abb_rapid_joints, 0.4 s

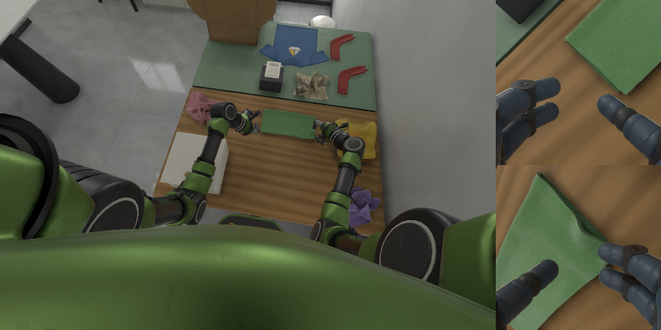R joints 16 1 90 66 -53 95, 605 -243 69, 49 20 -85, -63 -60 -50, 32, tips 0 -25 145, 12 24 146, -12 24 146. L joints -9 5 95 35 -87 35, 600 62 105, 68 -22 -70, -64 -65 -41, 30, tips 0 24 146, 12 -23 147, -12 -23 147. Torso joints 672. Base. Camera 88 8 871, 35 5 -93, 15 -99 0
T_ROB_R: MoveAbsJ [16.3,0.7,89.7,65.5,-53.4,95.2], vmax, fine, tool0;
T_ROB_R: g_MoveTo 32.1;
T_ROB_R: Set_thumb [0.0,-25.0,145.4];
T_ROB_R: Set_index [11.5,24.1,146.5];
T_ROB_R: Set_middle [-11.5,24.2,146.3];
T_ROB_L: MoveAbsJ [-8.7,5.2,95.5,34.5,-87.1,34.7], vmax, fine, tool0;
T_ROB_L: g_MoveTo 30.2;
T_ROB_L: Set_thumb [0.0,24.3,145.6];
T_ROB_L: Set_index [11.5,-22.8,146.6];
T_ROB_L: Set_middle [-11.5,-23.1,146.6];
Set_torso [671.8];
Set_base [0.0,0.0,0.0];

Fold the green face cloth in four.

T_ROB_R: MoveAbsJ [15.7,7.6,85.9,58.4,-66.0,94.2], vmax, fine, tool0;
T_ROB_R: Set_thumb [0.0,-25.1,145.3];
T_ROB_R: Set_index [11.5,24.2,146.4];
T_ROB_R: Set_middle [-11.5,24.3,146.3];
T_ROB_L: MoveAbsJ [-4.0,4.2,100.2,38.2,-86.5,42.5], vmax, fine, tool0;
T_ROB_L: g_MoveTo 30.5;
T_ROB_L: Set_thumb [0.0,24.4,145.6];
T_ROB_L: Set_index [11.5,-23.5,146.6];
T_ROB_L: Set_middle [-11.5,-23.2,146.5];
Set_base [-0.2,-0.1,0.0];
